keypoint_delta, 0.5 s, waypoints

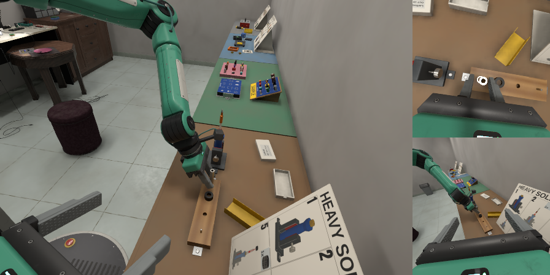R -90 249 144, 51 30 81, 85 -4 -52, 110. L 40 514 452, 47 88 -8, -17 0 -98, 34. Camera 564, 3 61 79, 100 -5 0

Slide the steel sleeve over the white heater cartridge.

R500500500499499500499499500 L505509499500500501500500501
